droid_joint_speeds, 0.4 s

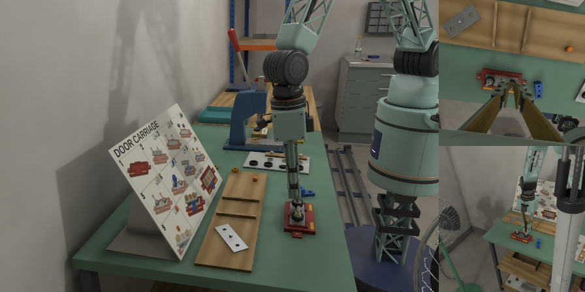R joints -50 45 106 11 34 40, 473 579 873, -13 0 -99, 1 -100 0, 13. Torso joints 146. Base. Camera 505 1465 1338, 19 -91 -36, -98 -20 -1

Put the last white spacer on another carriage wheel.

[0.01, -0.01, 0.01, 0.00, -0.01, -0.01, 0.96, 0.000, 0.000, 0.000, 0.000]
